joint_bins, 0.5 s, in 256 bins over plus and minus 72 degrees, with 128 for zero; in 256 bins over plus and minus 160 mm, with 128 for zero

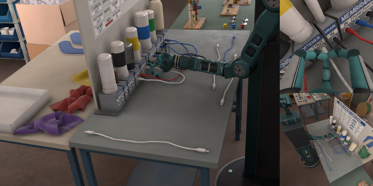R joints 109 16 71 -66 28 -141, -67 -604 42, -21 -87 -44, -43 49 -76, 3, tips 0 -6 132, 10 6 136, -10 6 136. Torso joints 661. Base. Camera 1443 47 850, -78 -38 -50, -37 92 -12

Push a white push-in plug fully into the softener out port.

127 131 123 132 128 124 0 128 126 131 132 130 132 124 130 132 128 128 128 128
